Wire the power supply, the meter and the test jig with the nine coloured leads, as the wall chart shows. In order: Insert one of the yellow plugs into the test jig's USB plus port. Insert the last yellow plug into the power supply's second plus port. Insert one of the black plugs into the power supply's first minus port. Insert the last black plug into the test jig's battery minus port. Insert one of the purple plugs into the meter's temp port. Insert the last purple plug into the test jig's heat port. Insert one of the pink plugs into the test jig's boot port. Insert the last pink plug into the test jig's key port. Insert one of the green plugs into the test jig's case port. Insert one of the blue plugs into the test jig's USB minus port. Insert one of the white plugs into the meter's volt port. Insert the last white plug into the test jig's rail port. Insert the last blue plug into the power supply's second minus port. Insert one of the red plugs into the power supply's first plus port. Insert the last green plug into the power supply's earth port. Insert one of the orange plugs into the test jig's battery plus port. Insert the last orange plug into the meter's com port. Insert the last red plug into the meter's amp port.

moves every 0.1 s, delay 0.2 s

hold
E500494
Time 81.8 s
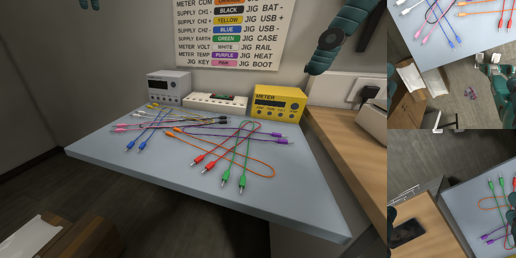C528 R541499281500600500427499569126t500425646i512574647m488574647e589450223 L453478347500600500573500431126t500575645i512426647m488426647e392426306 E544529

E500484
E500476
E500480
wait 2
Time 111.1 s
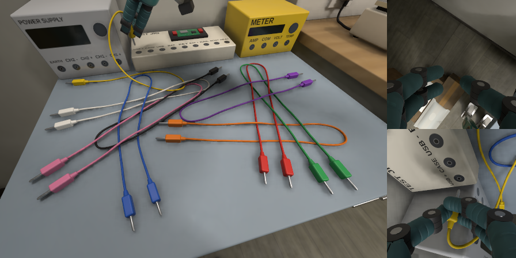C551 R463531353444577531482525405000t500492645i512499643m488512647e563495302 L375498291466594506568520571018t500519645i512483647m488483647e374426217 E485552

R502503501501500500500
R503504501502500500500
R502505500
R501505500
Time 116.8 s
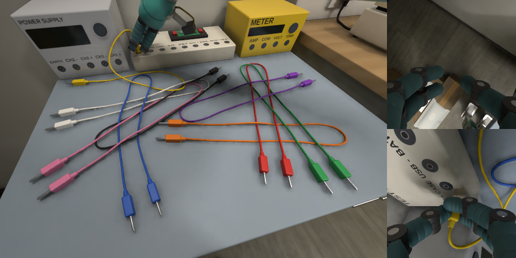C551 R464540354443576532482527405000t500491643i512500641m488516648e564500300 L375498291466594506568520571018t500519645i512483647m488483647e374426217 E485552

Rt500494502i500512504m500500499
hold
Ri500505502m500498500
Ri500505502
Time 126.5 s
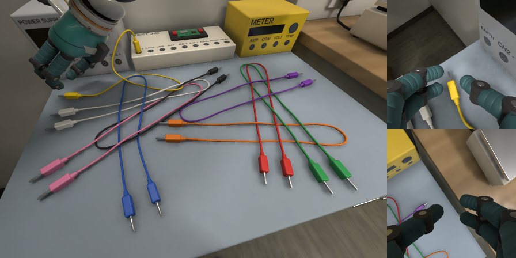C551 R577498345526594523594481472019t500482645i512518647m488517647e620455286 L431544324426567500529531591018t500519645i512483647m488483647e433462279 E485552

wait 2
L500501500
L500503499
L501505499
L501506499
L501506499
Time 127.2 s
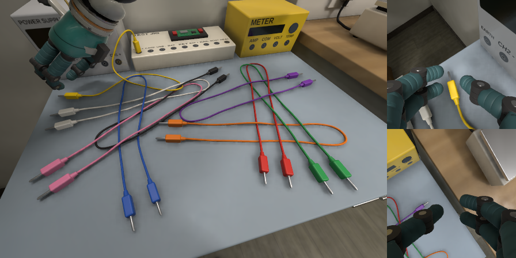C551 R577498345526594523594481472019t500482645i512518647m488517647e620455286 L431545324426567500528531591018t500519645i512483647m488483647e433462279 E485552

L500506499500499500500
L500506499
L500506498
L501505498
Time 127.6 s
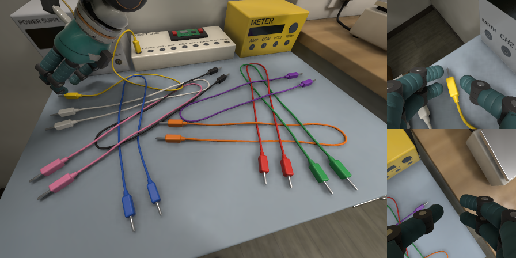C551 R577498345526594523594481472019t500482645i512518647m488517647e620455286 L431547323426567500528531591018t500519645i512483647m488483647e434464279 E485552

L501505499
L500505500
L500506501
L500506501
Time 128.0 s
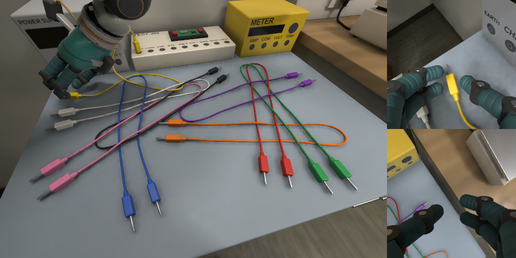C551 R577498345526594523594481472019t500482645i512518647m488517647e620455286 L431550323426567500528531591018t500519645i512483647m488483647e434466279 E485552

L500506500
L500505499
L500507499
L500500499
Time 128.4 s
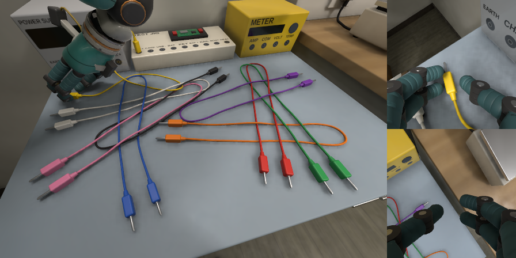C551 R577498345526594523594481472019t500482645i512518647m488517647e620455286 L431552323425567500528531591018t500518645i512483647m488483647e435467279 E485552

hold
L499499499
R500498500 Lt500502501
Lt500502501
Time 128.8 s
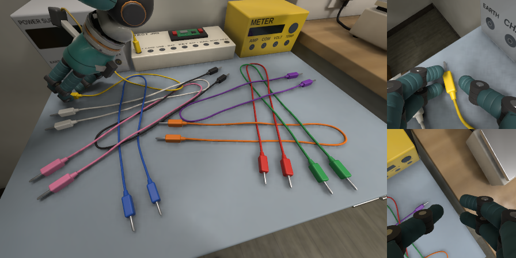C551 R577499345526594522594480472019t500482645i512518647m488517647e619456286 L432552323426567500528531591017t500517645i512483647m488483647e435467279 E485552

Lt500502501
Lt500496501i500505500m500505500
L500501500t500495500
L500502500t500494500i500505500m500505500
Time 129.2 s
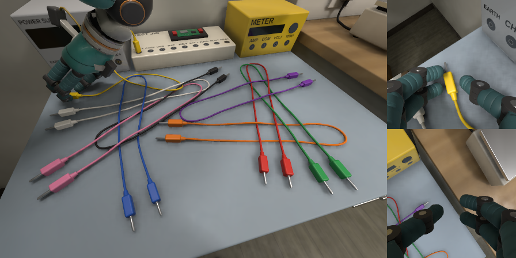C551 R577498345526594523594481472019t500482645i512518647m488517647e620455286 L431551323426567500528531591018t500518646i512483647m488483647e434467279 E485552

L500503500t500494500i500505500m500505500
Lt500494500i500505500m500505500
L500502499t500500499i500505500m500501500
Lt500501499i500506500
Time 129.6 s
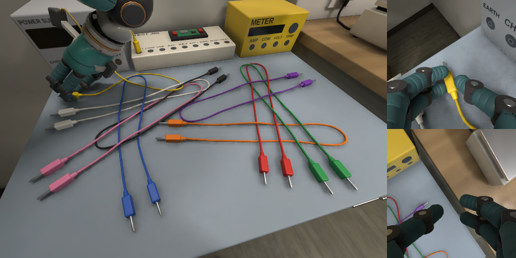C551 R577498345526594523594481472019t500482645i512518647m488517647e620455286 L431552323426567500528531591006t500511646i512489647m488488647e435468279 E485552

Lt500494498i500503499m500506498
Lt500481492i500511494m500515494
Lt500470483i500519488m500524488
L500499500t500469479i500520487m500529484
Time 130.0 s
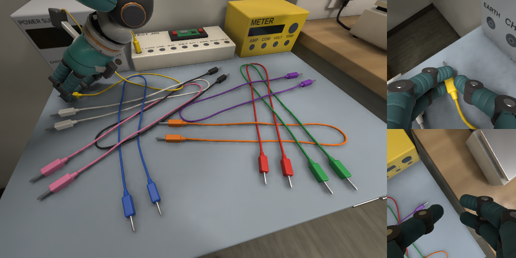C551 R577498345526594522594481472019t500482645i512518647m488517647e619455286 L431552323425567500528531591001t500510645i512495646m488488647e435468279 E485552

L500496499t500471480i500516490m500531483
L499492500t500474483i500513492
L500489500t500480489i500508496m500527487
L500487500t500486493i500504498m500523490
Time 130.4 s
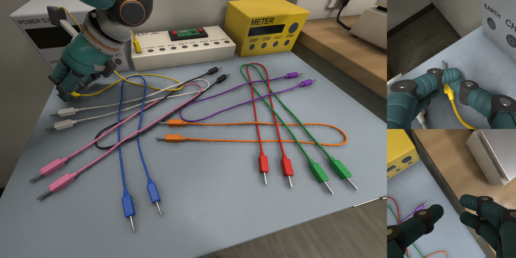C551 R577498345526594522594481472019t500482645i512518647m488517647e620455286 L431551323426567500528531591000t500505643i512502642m488486648e434467279 E485552

L500485501t500490496i500501500m500519492
L500486501
L500490500
L500493499
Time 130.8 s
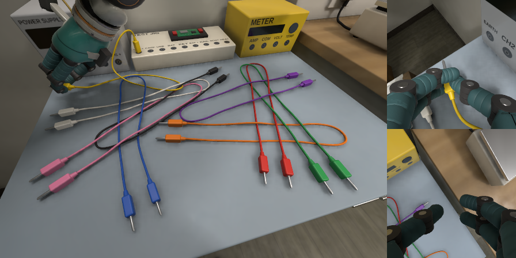C551 R577498345526594523594481472019t500482645i512518647m488517647e620455286 L431545323426567500528531591000t500507645i512501643m488486648e433463279 E485552

L500497500
hold
hold
hold
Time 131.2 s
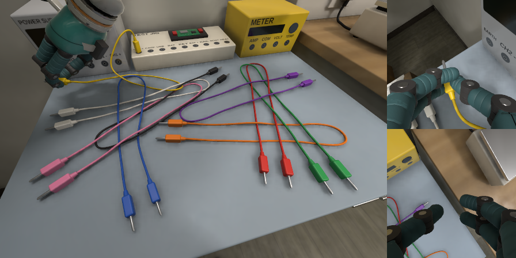C551 R577498345526594523594481472019t500482645i512518647m488517647e620455286 L431543323426567500528531591000t500507645i512500643m488487648e432460279 E485552

hold
hold
L500501499
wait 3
L500493500499504498500
L501488501497509497500
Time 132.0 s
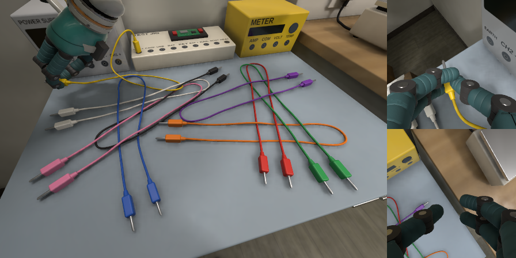C551 R577498345526594523594481472019t500482645i512518647m488517647e620455286 L431543323426567500528531591000t500507645i512500643m488487648e432461279 E485552

L502488502496519495500
L504494502494529494500
L505496503493536495500t500487494i500504498m500521490
L506497503494538498500t500484492i500506497m500524489
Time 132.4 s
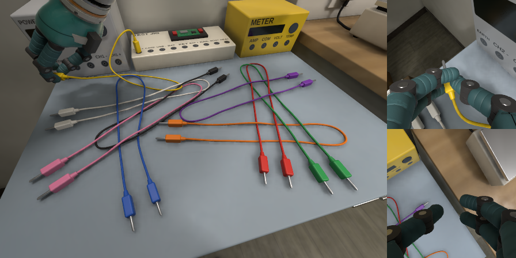C551 R577498345526594523594481472019t500482645i512518647m488517647e620455286 L432540323429570508542533584000t500507645i512500643m488487648e428455278 E485552

L507498504496539501500t500481489i500509495m500526487
L508498504498539504500t500478487i500511494m500528485
L507499504500538508500t500475484i500512492m500531483
L505501503502536510500t500473482i500514491m500533481
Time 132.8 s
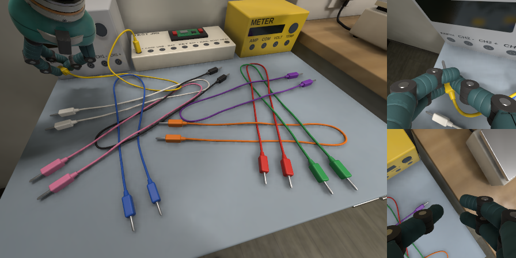C551 R577498345526594523594481472019t500482645i512518647m488517647e620455286 L435539325444574537580538546000t500507645i512501643m488487648e419446275 E485552

L504509504503530510500t500476485i500512493m500531483e498499499
L501516506503523509500t500475485i500512493m500532482
L500520506502513506500t500480489i500508496m500529485
L499518505t500486493i500504498m500525488
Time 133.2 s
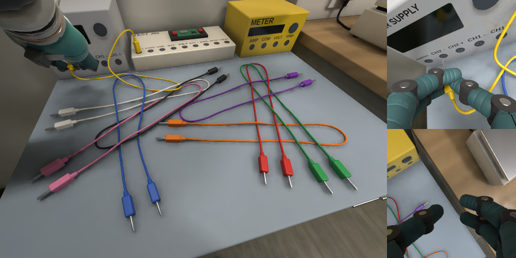C551 R577498345526594523594481472019t500482645i512518647m488517647e620455286 L438540327461567563587549502000t500506644i512503641m488487648e416443273 E485552

L499511503500501500500t500491496i500501500m500521490
L499504501t500490496i500501500
Li500501499
hold
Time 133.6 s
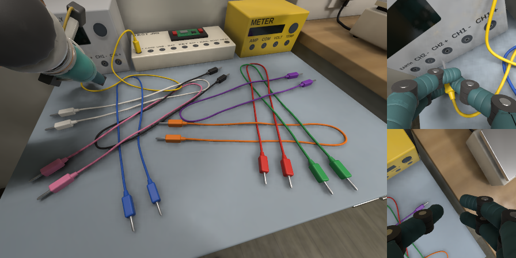C551 R577498345526594522594481472019t500482645i512518647m488517647e620455286 L438547329465564568584554492000t500507645i512502642m488487648e417449274 E485552

hold
L502501501501501500500
L504502502501502500500
L504503502500503501500
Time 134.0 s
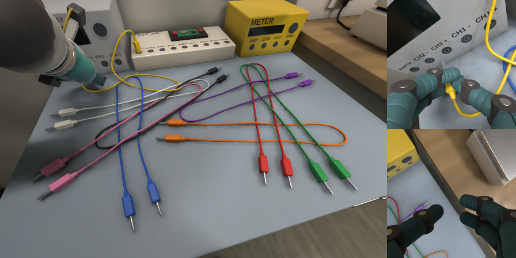C551 R577498345526594523594481472019t500482645i512518647m488517647e620455286 L438547329465565568584553492000t500508645i512501642m488487647e417449274 E485552

L502502503
L501501504500501500500
L500500505
L499499505
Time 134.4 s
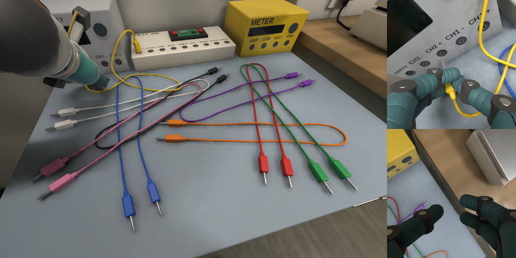C551 R577498345526594523594481472019t500482645i512518647m488517647e619455286 L439548330467564570583554490000t500508645i512501642m488487647e417450275 E485552

L499500505
L499500505
L499500505
L498500505
